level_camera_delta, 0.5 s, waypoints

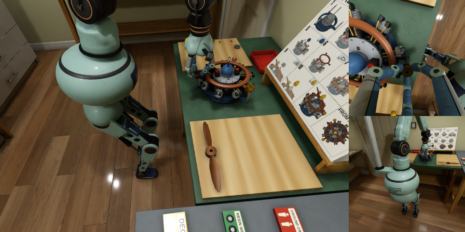R 67 436 605, 0 100 0, -97 0 26, 20, tips 0 -17 145, 16 9 146, -15 10 145. Base. Camera 1342, -3 74 67, 100 4 0

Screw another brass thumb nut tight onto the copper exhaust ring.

R499497500500389500520t500490501i509505501m491504501 B500500500
